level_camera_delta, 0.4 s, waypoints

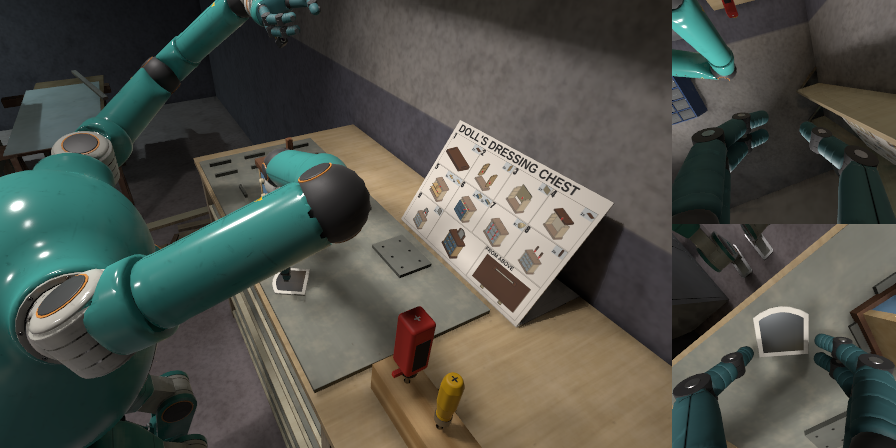R -101 613 684, -1 100 3, 11 -3 99, 67, tips 0 -43 145, 12 41 147, -12 42 147. L -62 155 839, 60 0 -80, 76 -32 57, 34, tips 0 26 146, 12 -25 147, -12 -25 147. Base. Camera 689, 0 60 80, 100 0 0

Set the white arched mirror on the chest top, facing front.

R499544498498498499501t500500500i500500500m500500500 L500500500500500500501t500500500i500499500m500500500 B500500500
